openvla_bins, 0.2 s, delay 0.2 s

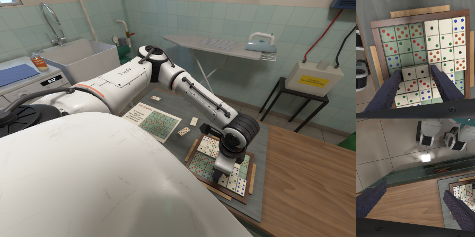R 314 223 151, 0 69 72, -66 -54 52, 128. L 156 186 504, 5 61 79, 47 -71 52, 68. Base. Head 49 46. Camera 534, 0 -69 -72

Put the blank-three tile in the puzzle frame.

128 128 128 128 128 128 255 128 116 114 117 123 132 136 128 128 128 128 128
